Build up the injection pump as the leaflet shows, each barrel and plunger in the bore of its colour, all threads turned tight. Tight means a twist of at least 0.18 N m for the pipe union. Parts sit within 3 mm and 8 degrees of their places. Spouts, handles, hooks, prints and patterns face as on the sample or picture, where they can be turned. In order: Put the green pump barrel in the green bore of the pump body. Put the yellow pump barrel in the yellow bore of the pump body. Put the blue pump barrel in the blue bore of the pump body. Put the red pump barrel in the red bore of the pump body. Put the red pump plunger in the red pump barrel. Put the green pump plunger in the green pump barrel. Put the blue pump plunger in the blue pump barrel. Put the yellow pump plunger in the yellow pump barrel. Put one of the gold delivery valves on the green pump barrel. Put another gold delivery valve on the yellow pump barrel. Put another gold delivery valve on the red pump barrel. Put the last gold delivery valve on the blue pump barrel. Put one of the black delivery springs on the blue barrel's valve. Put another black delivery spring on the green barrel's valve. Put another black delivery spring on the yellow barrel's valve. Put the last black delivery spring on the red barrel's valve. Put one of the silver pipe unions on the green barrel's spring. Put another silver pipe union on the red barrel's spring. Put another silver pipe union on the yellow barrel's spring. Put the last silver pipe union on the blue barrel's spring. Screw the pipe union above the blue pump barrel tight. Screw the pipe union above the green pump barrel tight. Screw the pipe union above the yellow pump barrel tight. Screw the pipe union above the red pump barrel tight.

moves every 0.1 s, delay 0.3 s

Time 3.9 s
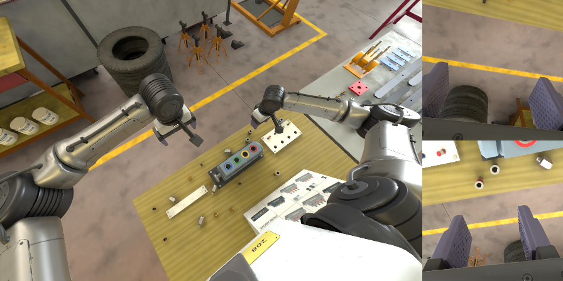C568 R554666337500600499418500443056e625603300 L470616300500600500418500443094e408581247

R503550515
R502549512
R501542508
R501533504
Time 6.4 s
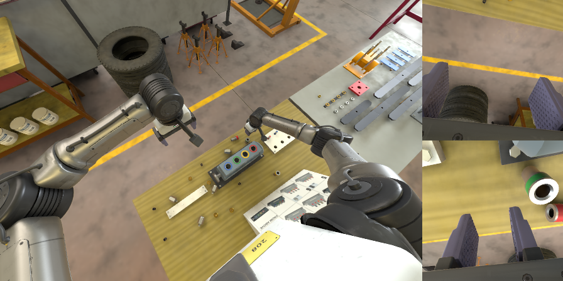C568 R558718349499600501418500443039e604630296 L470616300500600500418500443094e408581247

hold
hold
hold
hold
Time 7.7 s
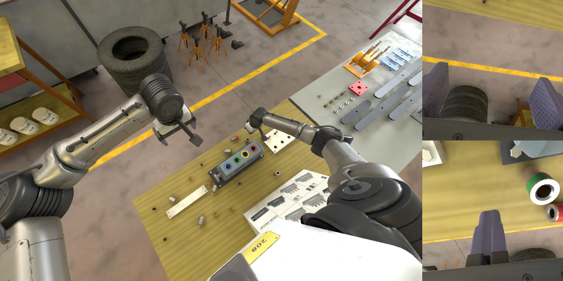C568 R558718349500600501418500443000e604630296 L470616300500600500418500443094e408581247

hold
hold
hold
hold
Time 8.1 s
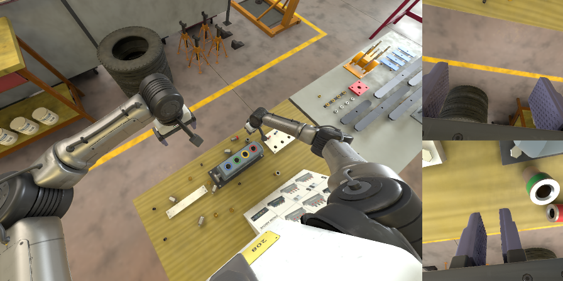C568 R558718349500600501418500443024e604630296 L470616300500600500418500443094e408581247

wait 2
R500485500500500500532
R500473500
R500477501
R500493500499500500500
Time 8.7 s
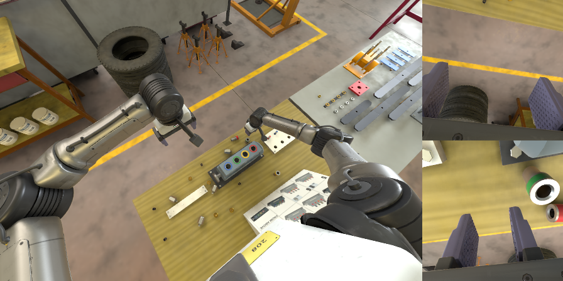C568 R558718349500600501418500443039e604630296 L470616300500600500418500443094e408581247

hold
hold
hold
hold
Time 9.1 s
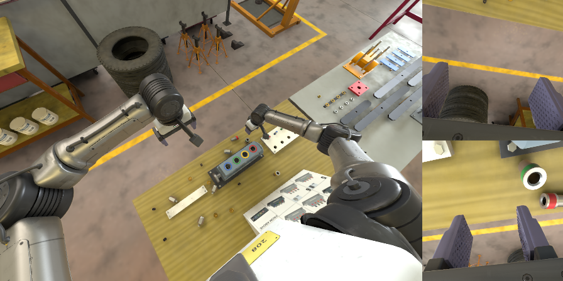C568 R558710349500600500418500443059e608627296 L470616300500600500418500443094e408581247

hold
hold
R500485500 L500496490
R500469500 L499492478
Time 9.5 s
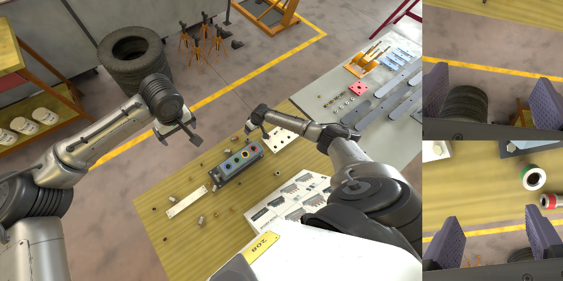C568 R558711349500600500418500443071e608627296 L470616300500600500418500443094e408581247

R500455501 L499490465e482485487
R500449500 L499492458e479482484
R499444500 L497494455
R500445500 L498496455
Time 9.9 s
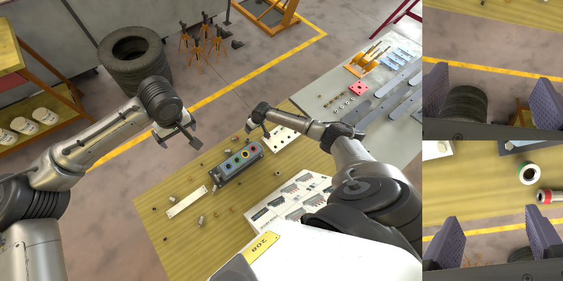C568 R558705349500600500418500443071e611624297 L470614296500600500418500443094e406580246

R500453500 L499496461
R500464500 L499497469
R499480500 L499499483
R500492500
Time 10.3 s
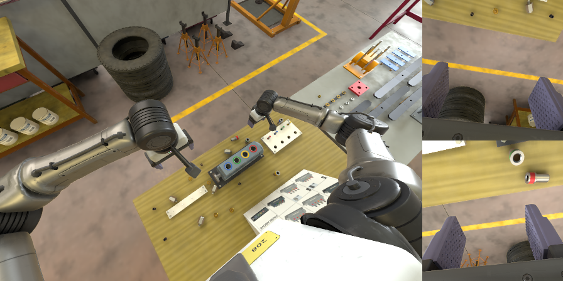C568 R558683349500600500418500443071e618613300 L469612278500600500418500443094e398576239

hold
L500500500
hold
B501500498
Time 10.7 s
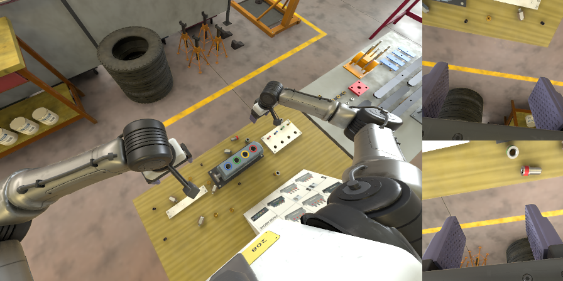C568 R558673349500600500418500443071e621608301 L469611270500600500418500443094e395576236

B502500493
B504500487
B506500482
B508500478
B510500473
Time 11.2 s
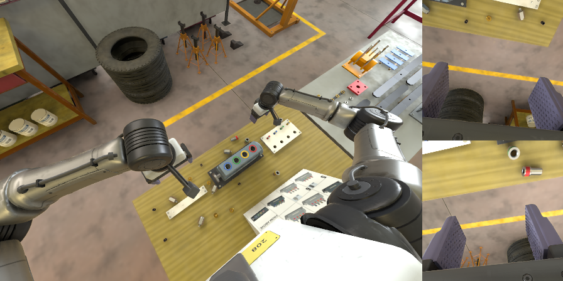C568 R558673349500600500418500443071e621608301 L469611270500600500418500443094e395576236

R500500500500500499500 B513501467
B515501462
B518502457
B520503453
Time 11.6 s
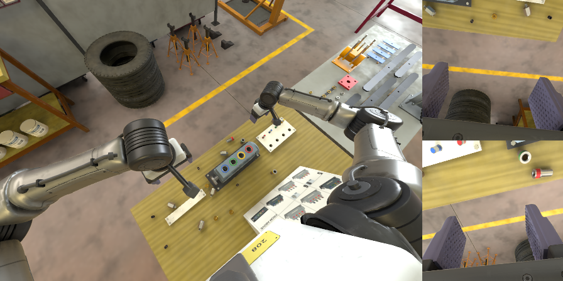C568 R558673349500600500418500443071e620608302 L469611270500600500418500443094e395576234

B523504448
B527504444
B530506440
B533510436
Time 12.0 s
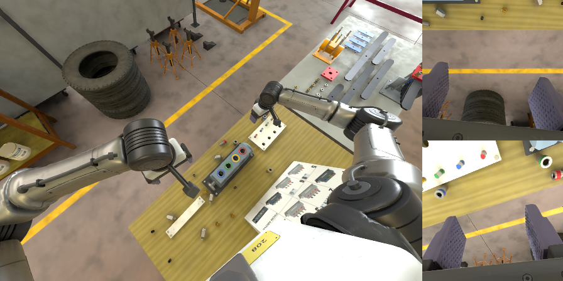C568 R558673349500600500418500443071e620608302 L469611270500600500418500443094e395576233

B536512433
B540514429
B543518426
B545523423
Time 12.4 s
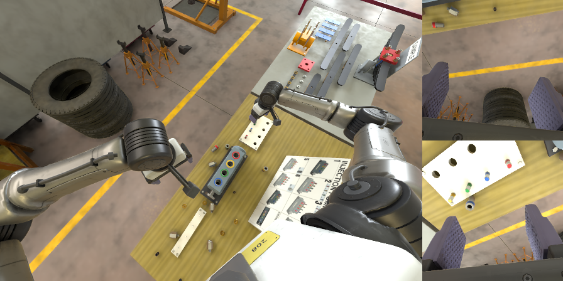C568 R558673349500600500418500443071e620608303 L469611270500600500418500443094e396576232

B547527420
B549531417
B550536415
B550541413
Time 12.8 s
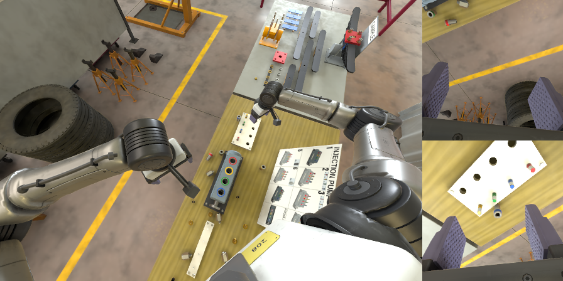C568 R558673349500600500418500443071e620608303 L469611270500600500418500443094e397576232

B549545411
B548550410
B546555410
B543559409
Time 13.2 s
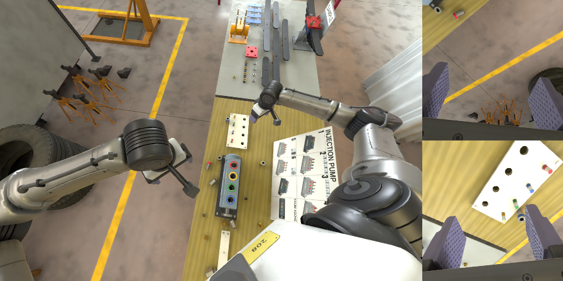C568 R558673349500600500418500443071e621608304 L469611270500600500418500443094e397576232

B540562408
B536564408
B531567408
B526568409
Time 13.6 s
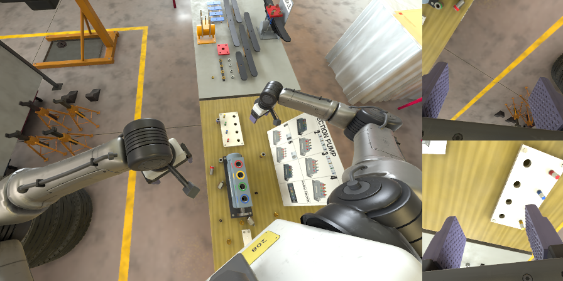C568 R558673349500600500418500443071e621608305 L468611270500600500418500443094e398576232

B521568409
B516567410
B512566411
B507564414
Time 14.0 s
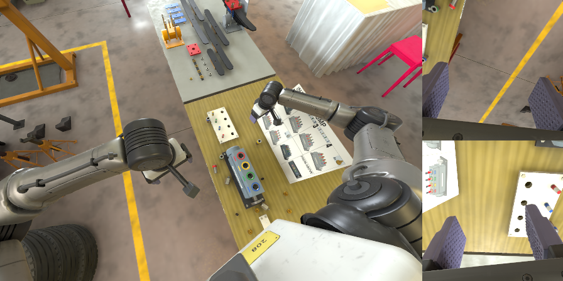C568 R558673349500600500418500443071e621608306 L469611270500600500418500443094e397576233

B503561416
B499558418
R500500501 B496554420
B493550423
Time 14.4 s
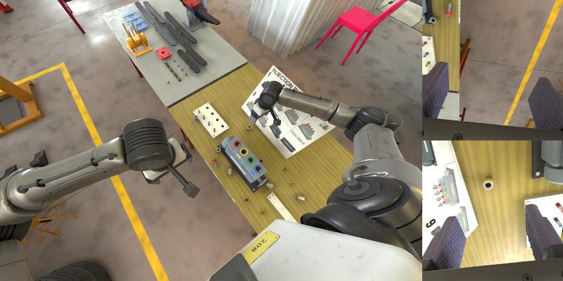C568 R558673349500600500418500443071e620608306 L468611270500600500418500443094e397577234

B491545426
B490541429
B489537432
B488533436
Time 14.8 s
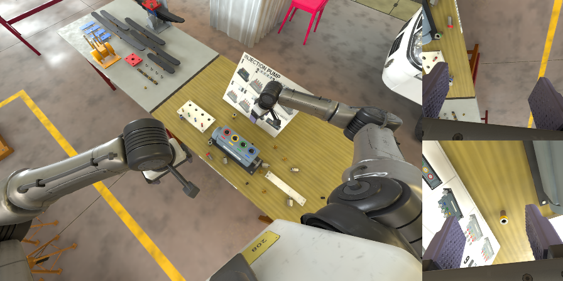C568 R558673349500600500418500443071e620608306 L469611270500600500418500443094e396576235

B488529440
B488525445
B488521449
B490518453
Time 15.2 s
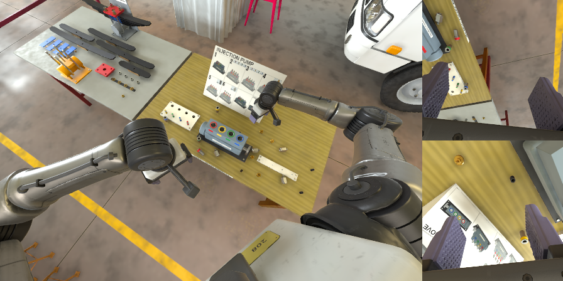C568 R558673349500600500418500443071e619608305 L469611270500600500418500443094e395576235

B491515458
B491512463
B492510468
B494509472
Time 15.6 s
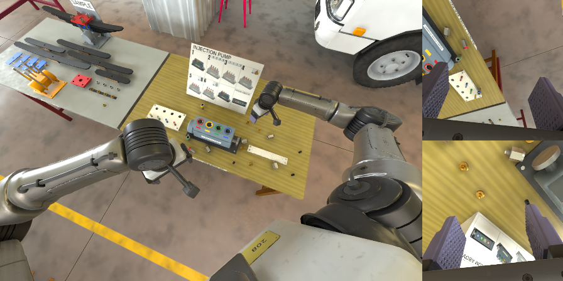C568 R558673349501600500418500443071e621608301 L469611270500600500418500443094e395576236

B495507477
B496504483
B498503488
B499502493
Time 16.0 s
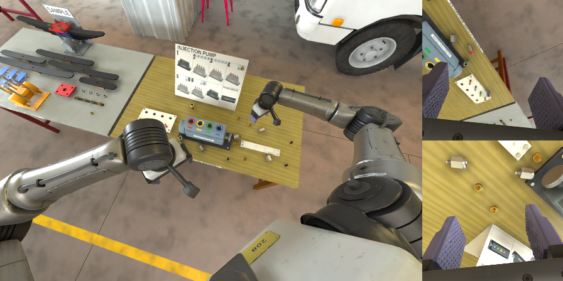C568 R558673349500600500418500443071e620608302 L469611270500600500418500443094e395576235

hold
hold
hold
hold
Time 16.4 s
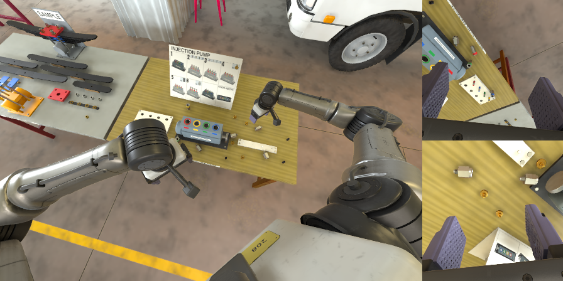C568 R557673349500600500418500443071e621608301 L468611270500600500418500443094e395577236

hold
hold
hold
hold
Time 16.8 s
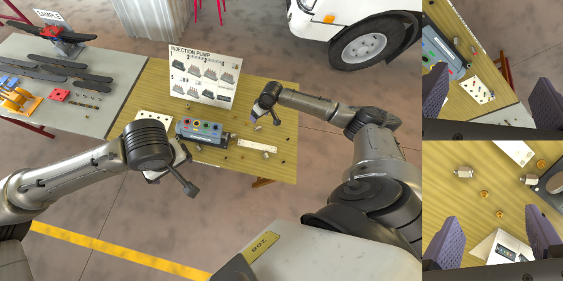C568 R558673349501600500418500443071e621608301 L469611270500600500418500443094e395576236

R500503500e500503500 L500503500e500503500
R500510500e500510500 L500510500e500510500
R500518500e500518500 L500518500e500518500
R500524499e500523500 L500524500e500523500
R500528500e499526499 L500528500e500526499
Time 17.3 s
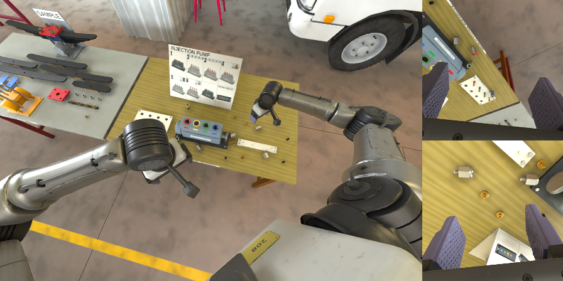C568 R558673349501600500418500443071e621608301 L469611270500600500418500443094e395576236

R500526500e499524499 L500526500e500525499
R500523500e499522500 L500523500e500522500
R500520500e500520500 L500520500e500521500
R500519500e501520500 L500519500e500520500
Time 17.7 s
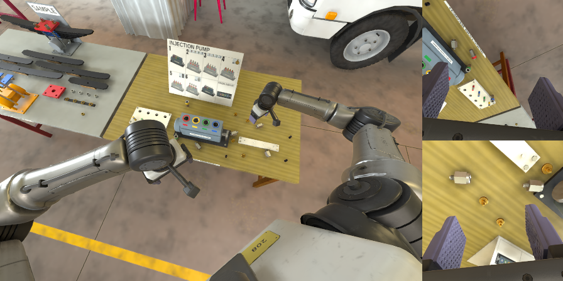C568 R558674349501600500418500443071e620609301 L469612270500600500418500443094e395577236

R500520500e501520500 L500520500e500520500
R501521500e500521500 L500521500e500521500
R500520500e500521500 L500521500e500521500
R500521500e500521500 L500521500e500521500
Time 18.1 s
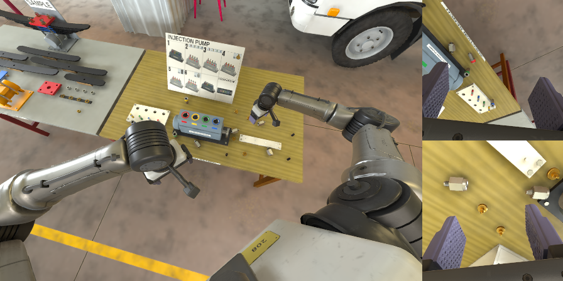C568 R558675349501600500418500443071e620608301 L469613270500600500418500443094e395577236

R500519500e500520501 L500519500e500519500
R500513500e502516501 L500513500e500515501
hold
R500501501
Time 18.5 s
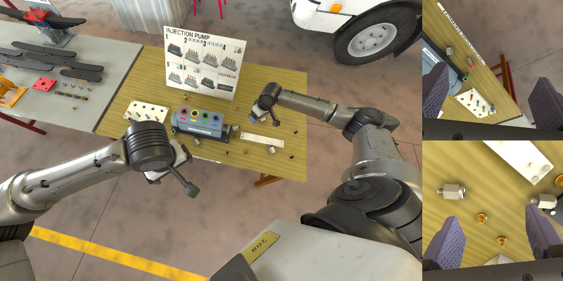C568 R558675349501600500418500443071e620608301 L469613270500600500418500443094e395577236

hold
hold
hold
R499486499498493498500
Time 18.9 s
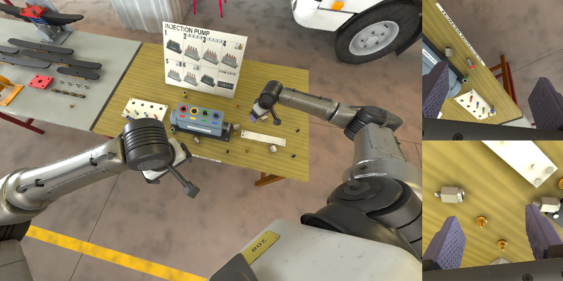C568 R558673349501600500418500443071e621608301 L469611270500600500418500443094e395576236

R498470499496485497500
R494454499495482496500
R491449498495482495500
R484447496496482495500
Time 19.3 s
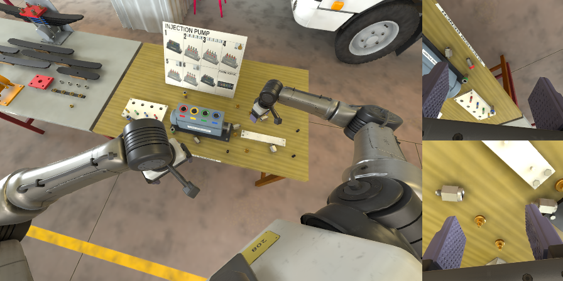C568 R558672349501600499420501440071e621607302 L469611270500600500418500443094e395576236

R478449496496481495500
R471452495496481495500e474497522
R465456494496482494500e468491527
R461460493497482494500e464485529
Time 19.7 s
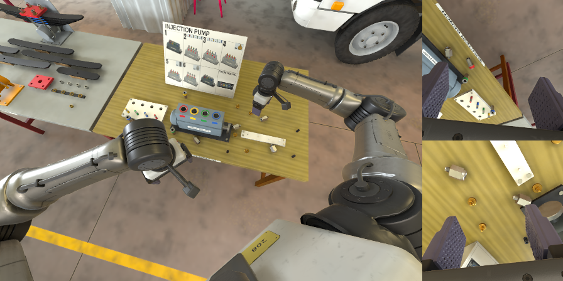C568 R553649348510599494440501420071e619602307 L469611270500600500418500443094e395576236

R457465493497482494500e460484529
R453471492498482494500e455480529
R450475492498482494500e452472529
R449480492499482494500e448469526
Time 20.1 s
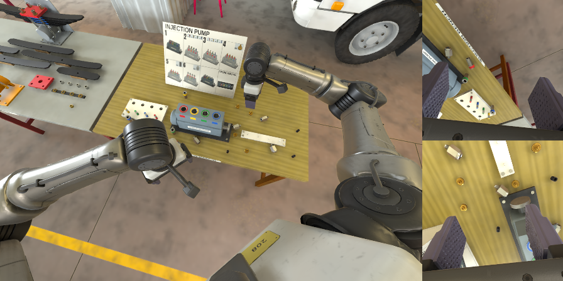C568 R538631345520598493464501407071e606599317 L469611270500600500418500443094e395576236

R447485492499482494500e446473521
R445491491499482494500e442474517
R444496492500482494500e442474512
R445501493500482494500e441473507
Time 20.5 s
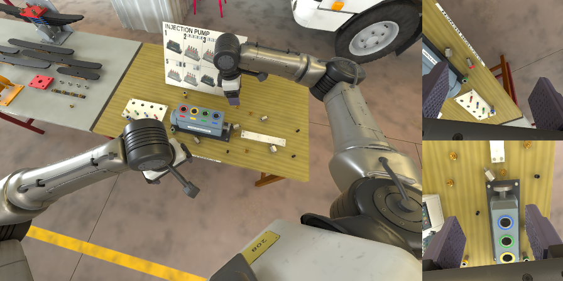C568 R518621342530595497489501401071e587588329 L469611270500600500418500443094e395576236

R445506493501481494500e438470503
R446512493501481494500e437471497
R448516493502482494500e439480492
R449520494502482495500e440494487
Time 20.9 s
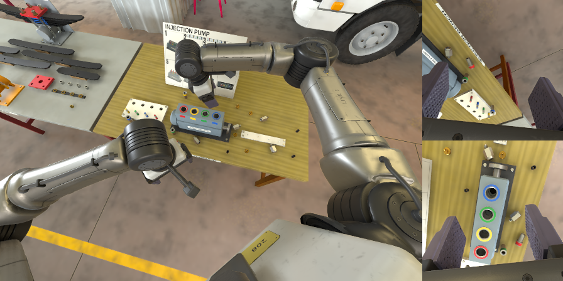C568 R495621339538592505515500401071e563578334 L469611270500600500418500443094e395577236

R451529495502482495500
R454532495503481495500
R458539496504481495500
R463542497504482495500
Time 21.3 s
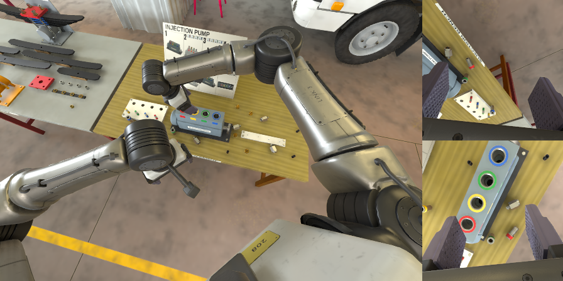C568 R474629337543588518540500408071e537571331 L469612270500600500418500443094e395578236

R467546498504482495500
R473550499504481496500
R478553500504481496500
R484556501505482496500e480531477
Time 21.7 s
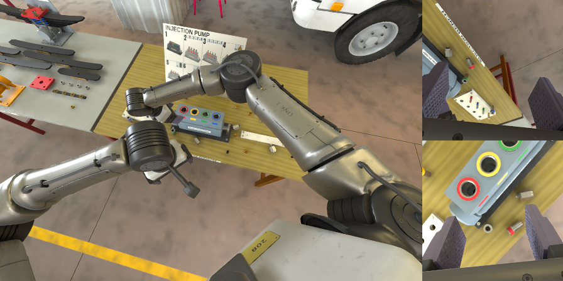C568 R459642336543584532560500420071e517579322 L469613270500600500418500443094e395577236

R489556502505482497500e484531479
R494549503505481497500
R497537503505482497500
R499523501503489499500
